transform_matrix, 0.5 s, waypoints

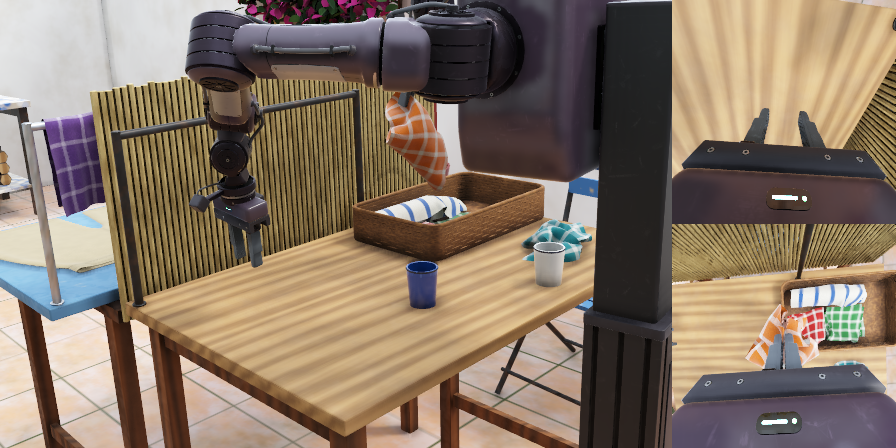R 484 -263 350, 38 -6 -92, -14 -99 0, 3. L 564 148 112, 7 -15 -99, 99 -13 9, 42. Camera -448 1068 583, 62 -72 -29, -77 -64 -5
right matrix: 0.916 -0.137 0.377 0.484 -0.125 -0.991 -0.055 -0.263 0.381 0.003 -0.924 0.350; gripper: 0.003
left matrix: 0.147 0.987 0.072 0.564 0.980 -0.135 -0.149 0.148 -0.137 0.092 -0.986 0.112; gripper: 0.042

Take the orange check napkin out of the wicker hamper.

right matrix: 0.909 -0.139 0.393 0.462 -0.129 -0.990 -0.052 -0.092 0.396 -0.003 -0.918 0.335; gripper: 0.006
left matrix: 0.147 0.987 0.072 0.564 0.979 -0.135 -0.150 0.149 -0.138 0.093 -0.986 0.113
